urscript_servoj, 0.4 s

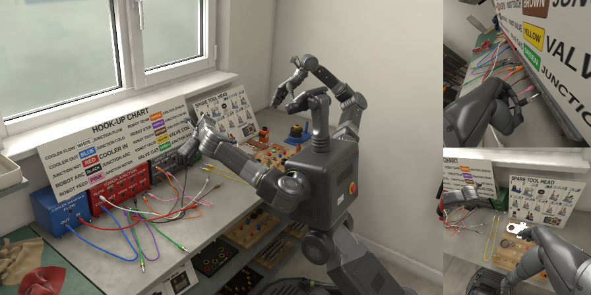R joints 143 72 -88 101 -58 95 -121, 396 -281 331, -27 55 -79, 94 -3 -34, 96, tips 15 -12 123, 21 106 124, 4 106 125, -13 107 122, -28 104 102. L joints 116 3 -117 56 -94 100 -41, 653 126 78, 18 0 -98, 0 -100 0, 0, tips 18 -37 107, 19 -53 109, 7 -46 62, -10 -44 55, -22 -42 51. Torso joints 169. Base. Camera -429 1182 974, 56 -69 -47, -77 -64 2
servoj([2.5021, 1.2508, -1.5378, 1.7666, -1.0139, 1.6609, -2.1113]) # right
rq_move(0) # right
set_thumb([0.015, -0.012, 0.123]) # right
set_index([0.021, 0.106, 0.124]) # right
set_middle([0.004, 0.106, 0.125]) # right
set_ring([-0.013, 0.107, 0.122]) # right
set_little([-0.028, 0.104, 0.102]) # right
servoj([2.0303, 0.0576, -2.0427, 0.9692, -1.6344, 1.7401, -0.7070]) # left
rq_move(255) # left
set_thumb([0.018, -0.037, 0.107]) # left
set_index([0.019, -0.053, 0.109]) # left
set_middle([0.007, -0.046, 0.062]) # left
set_ring([-0.010, -0.044, 0.055]) # left
set_little([-0.022, -0.042, 0.051]) # left
set_torso([0.169])
set_base([0.000, 0.000, 0.0000])

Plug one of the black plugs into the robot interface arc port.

servoj([2.0154, 0.0321, -2.0471, 0.9015, -1.6421, 1.7301, -0.7521]) # left
set_thumb([0.019, -0.051, 0.099]) # left
set_index([0.022, -0.039, 0.099]) # left
set_middle([0.007, -0.045, 0.061]) # left
set_little([-0.021, -0.042, 0.051]) # left
set_base([0.000, 0.000, -0.0003])
